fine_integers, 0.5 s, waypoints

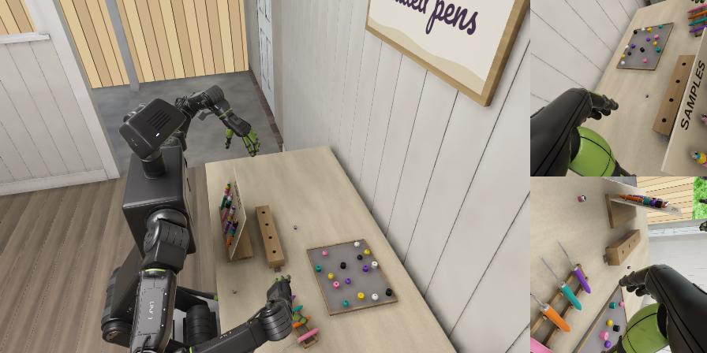R 355 -346 122, 60 19 -77, -29 96 1, 96, tips 15 -12 123, 21 106 124, 4 106 125, -13 107 122, -28 104 102. L 300 223 298, 0 0 -100, -77 64 0, 96, tips 15 12 123, 21 -106 124, 4 -106 125, -13 -107 122, -28 -104 102. Base. Camera 205 -893 1035, 13 78 -62, 98 -20 -5
35498,-34575,12250,-3611,24346,1363,9600,1498,-1206,12306,2112,10567,12423,395,10634,12532,-1254,10670,12162,-2815,10437,10222,30013,22346,29792,13262,-28466,55,9600,1505,1201,12308,2110,-10568,12423,397,-10621,12530,-1254,-10690,12154,-2815,-10437,10222,0,0,0

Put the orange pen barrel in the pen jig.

36238,-35616,11578,-3577,24359,1310,9600,1492,-1200,12307,2113,10562,12425,393,10631,12533,-1256,10666,12164,-2816,10434,10224,30009,22341,29826,13261,-28464,61,9600,1503,1195,12310,2112,-10563,12425,395,-10616,12531,-1257,-10692,12153,-2817,-10435,10223,5,-2,0
